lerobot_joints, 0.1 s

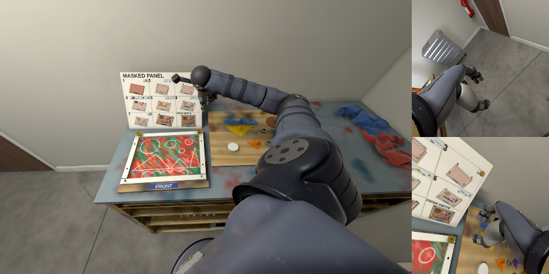R joints 40 67 -35 108 38 -100 83, 509 -468 1060, 0 0 -100, 50 -86 0, 38, tips 15 20 124, 24 74 126, 7 73 125, -10 40 66, -21 39 60. L joints 99 69 -84 104 67 -90 64, 542 403 1183, -7 -3 -100, -85 -52 8, 52, tips 15 -13 124, 24 -80 125, 6 -80 125, -10 -40 66, -21 -40 59. Torso joints 789. Base. Head -46 49. Camera 104 -56 1497, 46 -47 -75, -72 -69 0
{"right_j1.pos": 40.3, "right_j2.pos": 67.2, "right_j3.pos": -35.2, "right_j4.pos": 108.4, "right_j5.pos": 38.0, "right_j6.pos": -99.9, "right_j7.pos": 83.4, "right_grip.pos": 40, "right_thumb_x.pos": 14.9, "right_thumb_y.pos": 20.5, "right_thumb_z.pos": 124.2, "right_index_x.pos": 23.9, "right_index_y.pos": 73.7, "right_index_z.pos": 125.8, "right_middle_x.pos": 6.5, "right_middle_y.pos": 73.2, "right_middle_z.pos": 125.5, "right_ring_x.pos": -9.8, "right_ring_y.pos": 40.2, "right_ring_z.pos": 65.8, "right_little_x.pos": -21.5, "right_little_y.pos": 38.6, "right_little_z.pos": 59.8, "left_j1.pos": 98.8, "left_j2.pos": 69.5, "left_j3.pos": -83.6, "left_j4.pos": 104.2, "left_j5.pos": 66.7, "left_j6.pos": -89.9, "left_j7.pos": 63.5, "left_grip.pos": 54, "left_thumb_x.pos": 14.7, "left_thumb_y.pos": -13.5, "left_thumb_z.pos": 124.1, "left_index_x.pos": 23.5, "left_index_y.pos": -80.4, "left_index_z.pos": 125.4, "left_middle_x.pos": 6.2, "left_middle_y.pos": -80.0, "left_middle_z.pos": 125.1, "left_ring_x.pos": -10.3, "left_ring_y.pos": -39.9, "left_ring_z.pos": 65.9, "left_little_x.pos": -21.2, "left_little_y.pos": -39.5, "left_little_z.pos": 59.3, "t1.pos": 789.0, "forward.pos": 0.0, "left.pos": 0.0, "turn_left.pos": 0.0, "pan.pos": -46.0, "tilt.pos": 49.0}

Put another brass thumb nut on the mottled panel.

{"right_j1.pos": 33.3, "right_j2.pos": 80.0, "right_j3.pos": -33.7, "right_j4.pos": 113.1, "right_j5.pos": 45.4, "right_j6.pos": -95.0, "right_j7.pos": 91.5, "right_grip.pos": 40, "right_thumb_x.pos": 15.0, "right_thumb_y.pos": 19.9, "right_thumb_z.pos": 124.2, "right_index_x.pos": 23.9, "right_index_y.pos": 73.6, "right_index_z.pos": 125.8, "right_middle_x.pos": 6.5, "right_middle_y.pos": 72.8, "right_middle_z.pos": 125.4, "right_ring_x.pos": -9.8, "right_ring_y.pos": 40.1, "right_ring_z.pos": 65.8, "right_little_x.pos": -21.3, "right_little_y.pos": 38.6, "right_little_z.pos": 59.8, "left_j1.pos": 98.8, "left_j2.pos": 69.5, "left_j3.pos": -83.6, "left_j4.pos": 104.2, "left_j5.pos": 66.7, "left_j6.pos": -89.9, "left_j7.pos": 63.5, "left_grip.pos": 54, "left_thumb_x.pos": 14.8, "left_thumb_y.pos": -13.2, "left_thumb_z.pos": 124.2, "left_index_x.pos": 23.5, "left_index_y.pos": -80.5, "left_index_z.pos": 125.5, "left_middle_x.pos": 6.2, "left_middle_y.pos": -80.0, "left_middle_z.pos": 125.1, "left_ring_x.pos": -10.4, "left_ring_y.pos": -40.1, "left_ring_z.pos": 65.5, "left_little_x.pos": -21.1, "left_little_y.pos": -39.8, "left_little_z.pos": 59.2, "t1.pos": 788.7, "forward.pos": 0.0, "left.pos": 0.0, "turn_left.pos": 0.0, "pan.pos": -45.9, "tilt.pos": 49.0}
